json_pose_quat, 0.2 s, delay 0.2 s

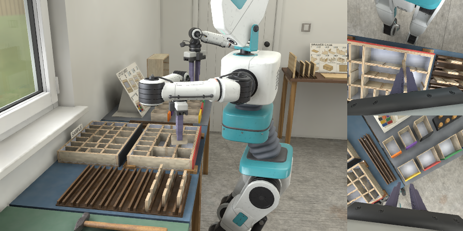R 400 -379 239, 0 0 -100, -45 -89 0, 30. L 312 120 103, 0 1 -100, -49 87 1, 9. Base. Camera -151 1438 666, 33 -89 -32, -94 -35 0
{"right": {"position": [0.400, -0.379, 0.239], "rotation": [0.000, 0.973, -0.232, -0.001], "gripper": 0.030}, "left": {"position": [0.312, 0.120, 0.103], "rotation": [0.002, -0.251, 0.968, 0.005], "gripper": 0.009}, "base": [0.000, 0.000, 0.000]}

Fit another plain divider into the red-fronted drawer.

{"right": {"rotation": [0.000, 0.973, -0.232, -0.002]}, "left": {"position": [0.306, 0.035, 0.097], "rotation": [0.001, -0.118, 0.993, -0.001], "gripper": 0.000}}
